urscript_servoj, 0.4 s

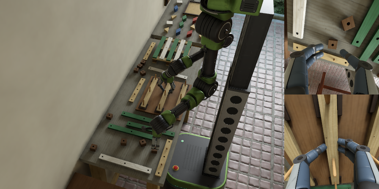R joints -45 -20 97 -34 -54 -118, 308 -54 877, -3 1 -100, -100 3 3, 25, tips 0 -21 143, 12 22 146, -12 22 146. L joints 59 -12 100 28 -113 46, 261 428 930, 5 7 -100, 19 -98 -6, 42, tips 0 30 146, 12 -29 146, -12 -28 146. Torso joints 837. Base. Camera 63 1356 2231, 20 -68 -70, -96 -29 0
servoj([-0.7902, -0.3483, 1.7012, -0.5848, -0.9420, -2.0662]) # right
rq_move(204) # right
set_thumb([0.000, -0.021, 0.143]) # right
set_index([0.012, 0.022, 0.146]) # right
set_middle([-0.012, 0.022, 0.146]) # right
servoj([1.0264, -0.2019, 1.7453, 0.4881, -1.9659, 0.8036]) # left
rq_move(170) # left
set_thumb([0.000, 0.030, 0.146]) # left
set_index([0.012, -0.029, 0.146]) # left
set_middle([-0.012, -0.028, 0.146]) # left
set_torso([0.837])
set_base([0.000, 0.000, 0.0000])

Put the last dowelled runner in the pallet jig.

servoj([-0.7865, -0.3524, 1.7092, -0.5784, -0.9454, -2.0754]) # right
rq_move(188) # right
set_thumb([0.000, -0.025, 0.144]) # right
set_index([0.012, 0.026, 0.146]) # right
set_middle([-0.012, 0.026, 0.146]) # right
servoj([1.0131, -0.1110, 1.5068, 0.4553, -1.9248, 0.7444]) # left
set_base([0.000, 0.000, 0.0005])
